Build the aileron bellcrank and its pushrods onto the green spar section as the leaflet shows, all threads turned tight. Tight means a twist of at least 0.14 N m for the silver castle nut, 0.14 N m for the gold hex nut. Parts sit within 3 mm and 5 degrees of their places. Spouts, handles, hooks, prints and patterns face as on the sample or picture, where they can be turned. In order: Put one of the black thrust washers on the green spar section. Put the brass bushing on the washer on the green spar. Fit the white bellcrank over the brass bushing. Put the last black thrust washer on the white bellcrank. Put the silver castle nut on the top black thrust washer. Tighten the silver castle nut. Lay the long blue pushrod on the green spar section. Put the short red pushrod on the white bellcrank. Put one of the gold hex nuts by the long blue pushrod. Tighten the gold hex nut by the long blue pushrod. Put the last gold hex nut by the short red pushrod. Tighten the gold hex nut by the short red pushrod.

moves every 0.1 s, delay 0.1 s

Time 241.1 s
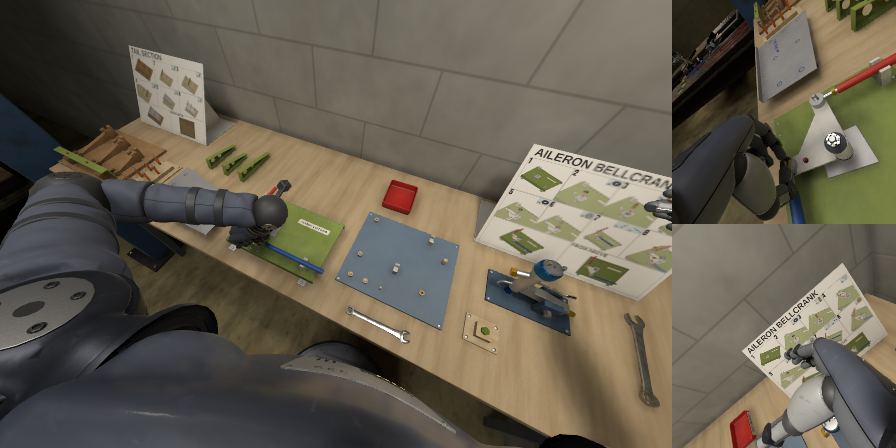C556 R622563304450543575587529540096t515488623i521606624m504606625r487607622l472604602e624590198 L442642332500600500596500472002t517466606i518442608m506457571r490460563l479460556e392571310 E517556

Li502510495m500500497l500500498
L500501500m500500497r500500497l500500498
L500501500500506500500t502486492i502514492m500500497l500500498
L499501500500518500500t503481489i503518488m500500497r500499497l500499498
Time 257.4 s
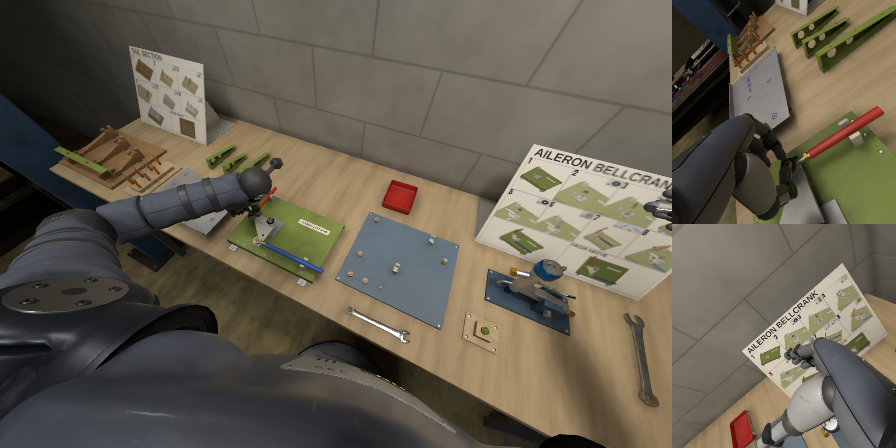C556 R622563304450543575587529540096t515488623i521606624m504606625r487607622l472604602e624590198 L432641357501600500589500454003t518466606i518443607m506455563r490457556l478458551e388582299 E517556

L499502501500543500500
L499502501500551500500
L500502501500555501500t500492496
L501502501500555500500
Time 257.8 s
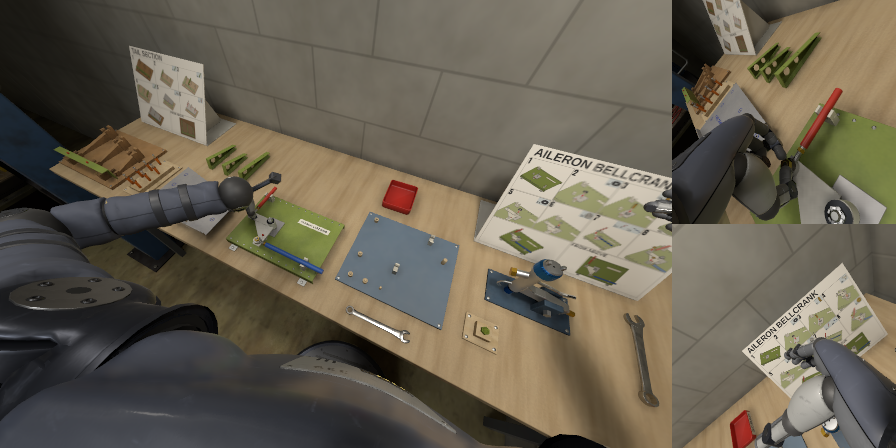C556 R622563304450543575587529540096t515488623i521606624m504606625r487607622l472604602e624590198 L432641357500600500542500409003t518466606i519443607m506455563r490457556l478458551e377569290 E517556

L501502500500549500500
L501503500500543500500
L501502499500539500500
L500502499500533500500
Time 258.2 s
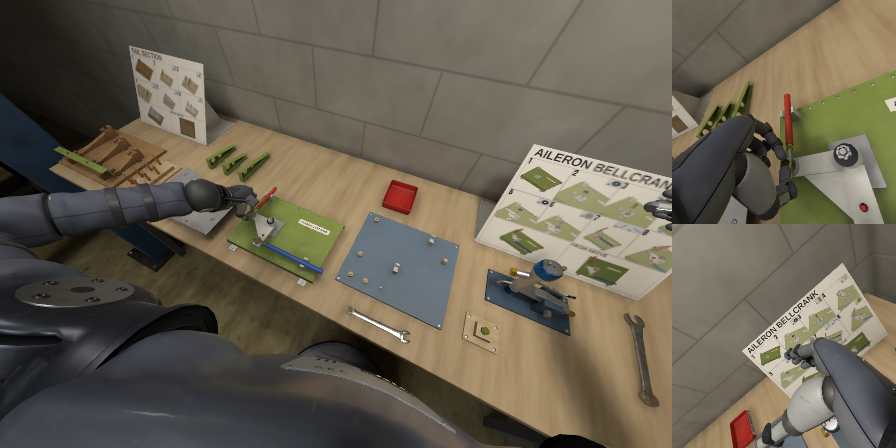C556 R622563304450543575587529540096t515488623i521606624m504606625r487607622l472604602e624590198 L433641358500600500475500403002t518466606i519443607m506455563r490457556l478458551e372559284 E517556

L500502500500528500500
L500502500500526500500
L500502500500526500500
L500502500500527500500
